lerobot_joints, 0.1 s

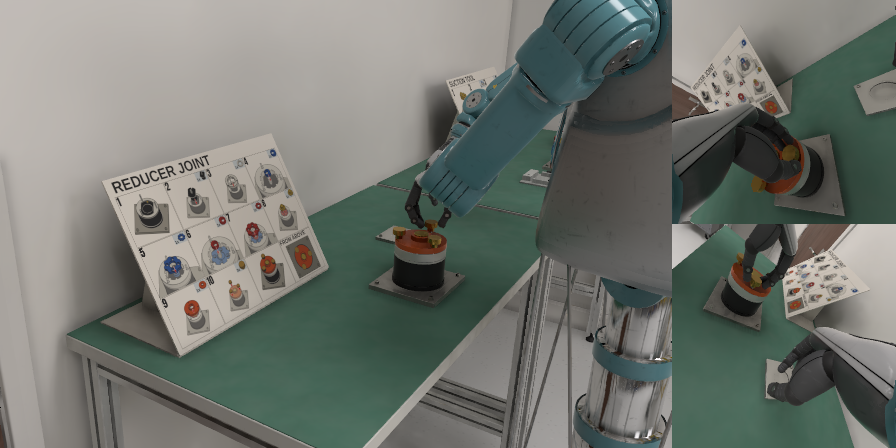R joints 85 22 -134 57 -12 33 91, 528 -146 104, 0 0 -100, 25 97 0, 10, tips 16 29 124, 15 65 126, 7 43 74. L joints 39 0 -68 86 -2 -112 104, 420 21 123, 0 0 -100, -72 -69 0, 26, tips 15 -26 124, 24 -67 126, 7 -67 125. Torso joints 469. Base. Camera -364 1022 589, 68 -64 -36, -68 -73 3
{"right_j1.pos": 85.4, "right_j2.pos": 21.6, "right_j3.pos": -134.4, "right_j4.pos": 57.4, "right_j5.pos": -12.1, "right_j6.pos": 32.7, "right_j7.pos": 91.0, "right_grip.pos": 11, "right_thumb_x.pos": 15.5, "right_thumb_y.pos": 28.6, "right_thumb_z.pos": 124.2, "right_index_x.pos": 15.4, "right_index_y.pos": 64.7, "right_index_z.pos": 125.6, "right_middle_x.pos": 6.6, "right_middle_y.pos": 43.3, "right_middle_z.pos": 74.3, "left_j1.pos": 39.2, "left_j2.pos": 0.4, "left_j3.pos": -68.3, "left_j4.pos": 86.2, "left_j5.pos": -1.6, "left_j6.pos": -111.8, "left_j7.pos": 103.6, "left_grip.pos": 27, "left_thumb_x.pos": 15.3, "left_thumb_y.pos": -26.2, "left_thumb_z.pos": 124.3, "left_index_x.pos": 23.7, "left_index_y.pos": -67.3, "left_index_z.pos": 125.7, "left_middle_x.pos": 6.6, "left_middle_y.pos": -67.4, "left_middle_z.pos": 125.1, "t1.pos": 468.6, "forward.pos": 0.0, "left.pos": 0.0, "turn_left.pos": 0.0}

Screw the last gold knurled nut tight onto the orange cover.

{"right_j1.pos": 85.1, "right_j2.pos": 21.5, "right_j3.pos": -134.2, "right_j4.pos": 57.0, "right_j5.pos": -12.1, "right_j6.pos": 32.9, "right_j7.pos": 90.9, "right_grip.pos": 11, "right_thumb_x.pos": 15.6, "right_thumb_y.pos": 28.0, "right_thumb_z.pos": 124.2, "right_index_x.pos": 15.3, "right_index_y.pos": 65.4, "right_index_z.pos": 124.7, "right_middle_x.pos": 6.6, "right_middle_y.pos": 43.4, "right_middle_z.pos": 74.5, "left_j1.pos": 40.7, "left_j2.pos": -1.5, "left_j3.pos": -69.0, "left_j4.pos": 82.5, "left_j5.pos": 0.6, "left_j6.pos": -114.2, "left_j7.pos": 109.8, "left_grip.pos": 27, "left_thumb_x.pos": 15.6, "left_thumb_y.pos": -26.3, "left_thumb_z.pos": 124.3, "left_index_x.pos": 23.7, "left_index_y.pos": -66.5, "left_index_z.pos": 125.7, "left_middle_x.pos": 6.6, "left_middle_y.pos": -66.7, "left_middle_z.pos": 125.1, "t1.pos": 469.3, "forward.pos": 0.0, "left.pos": 0.0, "turn_left.pos": 0.0}
